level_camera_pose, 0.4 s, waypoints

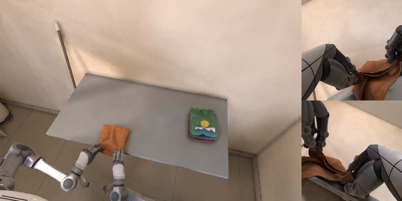R -188 1092 442, -3 27 96, 1 -96 27, 21, tips 15 30 134, 25 67 136, 6 67 135, -11 67 131. L -309 1068 461, 42 47 77, -18 88 -44, 0, tips 18 -48 133, 25 -60 136, 6 -59 135, -11 -52 131. Base. Camera 1104, 1 79 62, 100 -1 0
R453773360497527596501404527021t500500500i500500500m500500500r500500500 L423767365542547577482588456000t500500500i500500500m500500500r500500500 B500500500

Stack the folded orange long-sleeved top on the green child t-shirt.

R453773360497528596501404528008t501506500i500492499m500492499r500492500 Lt500489495i497512495m500505497r500499500
